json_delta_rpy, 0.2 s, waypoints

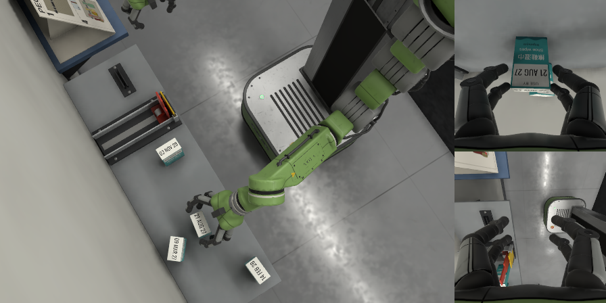R 446 -296 166, -3 0 -100, -100 0 3, 69, tips 18 -43 147, 18 43 147, -18 43 147, -18 -43 147. L 619 242 84, 65 -10 -75, 14 99 0, 73, tips 18 44 147, 18 -44 147, -18 -44 147, -18 44 147. Base. Camera 603 334 1343, -11 -17 -98, -85 52 0

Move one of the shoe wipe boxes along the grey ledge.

{"right": {"position": {"x": 0.0, "y": -0.2, "z": 0.0}, "rotation": {"roll": -0.1, "pitch": 0.0, "yaw": 0.0}, "grip": 0.56, "thumb": {"thumb_x": 0.0, "thumb_y": -0.3, "thumb_z": 0.0}, "index": {"index_x": 0.0, "index_y": 0.6, "index_z": -0.1}, "middle": {"middle_x": 0.0, "middle_y": 0.4, "middle_z": 0.0}, "ring": {"ring_x": 0.0, "ring_y": -0.4, "ring_z": 0.0}}, "left": {"position": {"x": 0.1, "y": 0.4, "z": 1.3}, "grip": 0.41, "thumb": {"thumb_x": 0.0, "thumb_y": -11.3, "thumb_z": 0.0}, "index": {"index_x": 0.0, "index_y": 11.8, "index_z": 0.0}, "middle": {"middle_x": 0.0, "middle_y": 11.8, "middle_z": 0.0}, "ring": {"ring_x": 0.0, "ring_y": -11.8, "ring_z": 0.0}}, "base": {"forward": 0.1, "left": -0.1, "turn_left": 0.0}}
